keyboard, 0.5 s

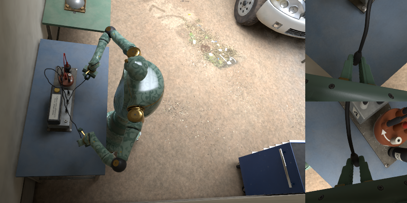R -97 1729 960, -25 96 -10, -91 -20 36, 14. L -66 1741 420, -27 96 8, 85 19 50, 14. Base. Camera 1924, 24 88 41, 96 -26 0

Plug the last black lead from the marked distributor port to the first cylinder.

R> a10 r28 w31 k17 e8 j7 x14 L> a11 r28 w87 i16 q8 j9 x14
